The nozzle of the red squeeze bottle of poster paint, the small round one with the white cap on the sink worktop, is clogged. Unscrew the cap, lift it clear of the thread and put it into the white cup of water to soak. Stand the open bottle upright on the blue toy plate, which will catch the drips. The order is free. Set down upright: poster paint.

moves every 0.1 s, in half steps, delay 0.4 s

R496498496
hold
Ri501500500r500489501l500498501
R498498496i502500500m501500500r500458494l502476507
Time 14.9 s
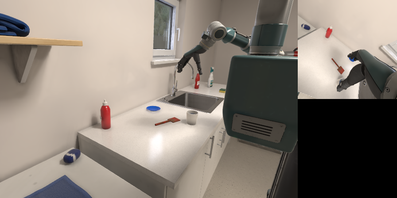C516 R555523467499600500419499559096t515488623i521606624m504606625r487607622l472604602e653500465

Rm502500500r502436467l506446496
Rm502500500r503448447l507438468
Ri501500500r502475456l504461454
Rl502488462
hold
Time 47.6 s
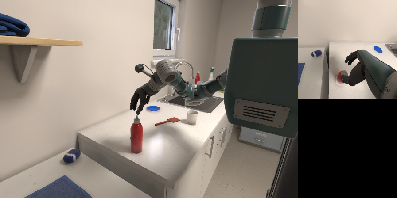C516 R488561422468593484461503592044t515517624i523576626m506576625r490541566l479539559e563555461

R496496496509550463500
R498496496504554470500e446410447
R500496496500546480500e465436459
R500498498499534488500e478460472
R502500498501522494500e487480483
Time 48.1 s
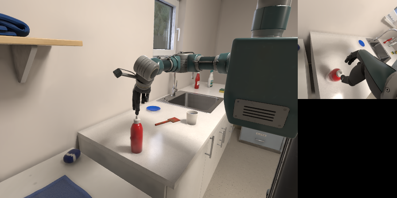C516 R488562423497600499491501600044t515517624i523576626m506576625r490541566l479539559e544513465

R500500498500510498500
hold
hold
hold
R504506494e498490496
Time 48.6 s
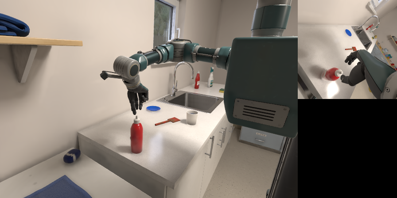C516 R488561423510600499523499597044t515517624i523576626m506576625r490541566l479539559e535497455

R507516491e497490494
R507526489500498500500e495490492
R507534489e493490489
R505534492e493492489
R504530494e495496492
R502520496
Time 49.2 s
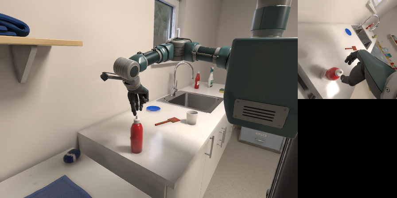C516 R489563423510599498523500597044t515517624i523576626m506576625r490541566l479539559e535496455

R500512496
R500504498
hold
hold
hold
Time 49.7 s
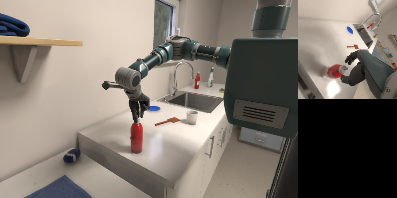C516 R490571421510599498522500597044t515517624i523576626m506576625r490541566l479539559e533495452

Rt500504500i500494499m500495500
hold
Rt500504500i500495500
Rt500503500i500496500m500495500
Rt500503500m500495500
Rt500503500i500495500
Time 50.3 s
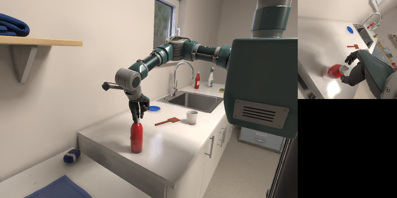C516 R490572421510599498523500597043t515517624i523575626m506575625r490541566l479539559e533495452

Rt499503500m500495500
Rt499503500i500496500m500495500
Rt500499500i500496500m500495500
Ri500496500m500495500
Ri500496500m500495500
